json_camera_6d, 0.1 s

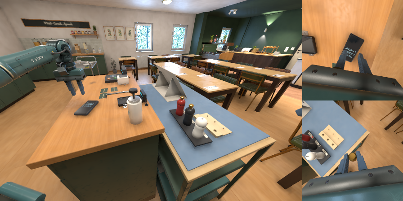R 489 38 311, 13 54 83, 96 13 -24, 24. L -386 -42 534, 1 86 51, -98 11 -17, 34. Base. Camera 1309, 0 -86 -51
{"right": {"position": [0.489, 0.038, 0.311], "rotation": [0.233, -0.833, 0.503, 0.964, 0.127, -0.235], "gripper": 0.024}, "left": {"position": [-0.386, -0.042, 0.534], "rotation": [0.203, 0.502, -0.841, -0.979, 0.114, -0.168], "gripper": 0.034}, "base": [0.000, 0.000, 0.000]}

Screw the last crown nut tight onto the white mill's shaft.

{"right": {"position": [0.437, 0.046, 0.333], "rotation": [0.239, -0.873, 0.425, 0.959, 0.142, -0.247], "gripper": 0.000}, "left": {"position": [-0.387, -0.042, 0.534], "rotation": [0.203, 0.502, -0.841, -0.979, 0.114, -0.169], "gripper": 0.034}, "base": [0.000, 0.000, 0.000]}
